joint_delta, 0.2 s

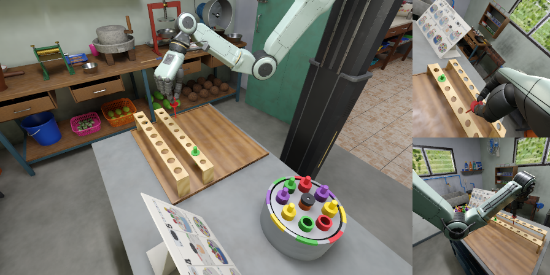R joints 21 25 99 29 -97 -42, 652 -105 240, 1 0 -100, 86 52 0, 0, tips 19 41 148, 22 68 150, 8 52 80, -13 49 71. Torso joints 818. Camera 840 594 648, -32 -69 -65, -90 43 0

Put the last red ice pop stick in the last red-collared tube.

R456481568493462547501t501509497i501491497m500500498r500501497
